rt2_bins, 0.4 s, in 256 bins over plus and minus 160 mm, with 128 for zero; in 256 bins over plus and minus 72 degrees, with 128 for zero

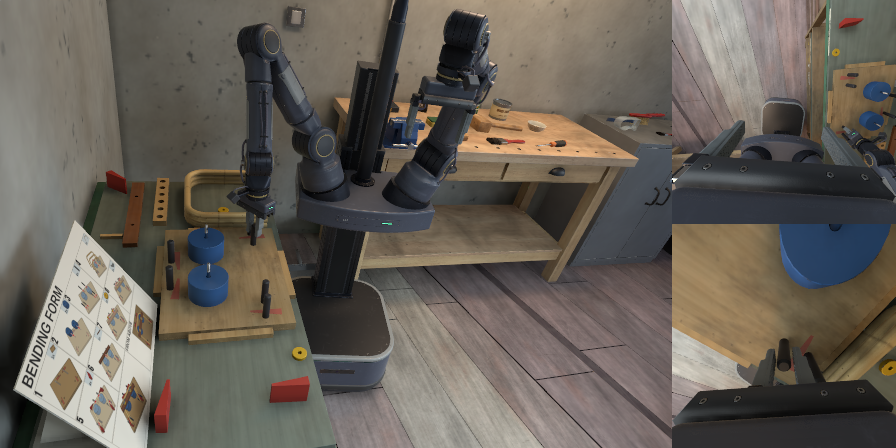R 242 -364 818, 0 0 -100, -65 -76 0, 24. L 446 21 1259, 0 0 -100, 0 -100 0, 110. Base. Camera 1370 -349 1601, -83 17 -54, 9 98 16

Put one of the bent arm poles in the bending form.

0 128 128 135 128 128 128 186 128 128 128 128 128 128 0 128 128 128
